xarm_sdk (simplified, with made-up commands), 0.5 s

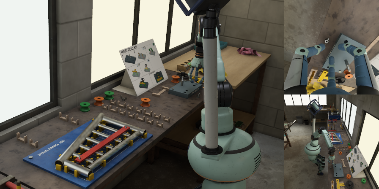R 256 -506 937, -1 2 -100, 100 -8 -1, 40, tips 0 -28 146, 24 14 146, -24 14 146. Base. Camera -490 1555 1707, 44 -81 -38, -86 -50 7
arm.set_servo_cartesian([256.1, -506.0, 937.3, -179.6, -1.0, 85.3])
arm.set_gripper_position(238)
arm.move_thumb(0.0, -28.1, 146.5)
arm.move_index(24.1, 14.0, 146.5)
arm.move_middle(-24.0, 13.6, 146.4)
base.move(0.0, 0.0, 0.0)

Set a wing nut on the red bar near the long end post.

arm.set_servo_cartesian([249.0, -523.9, 889.0, -179.8, -0.6, 85.3])
arm.set_gripper_position(242)
arm.move_thumb(0.0, -27.7, 146.2)
arm.move_index(24.7, 14.4, 146.6)
arm.move_middle(-24.2, 13.6, 146.5)
